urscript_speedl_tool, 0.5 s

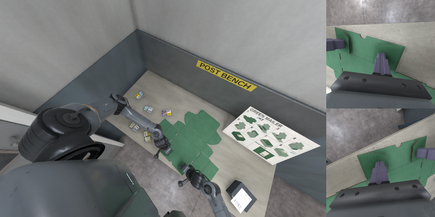R 142 920 -72, -27 93 26, -66 -37 66, 0. L 39 920 32, 26 93 -26, -65 37 66, 0. Base. Camera 943, 0 92 40, 100 0 0

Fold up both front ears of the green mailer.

speedl(in_tool([-0.004, 0.045, -0.067, 0.30, 0.00, -0.01]), a=5) # right
rq_move(241) # right
speedl(in_tool([-0.003, -0.032, -0.070, -0.05, -0.01, -0.01]), a=5) # left
rq_move(255) # left
set_base([0.000, 0.000, 0.000])
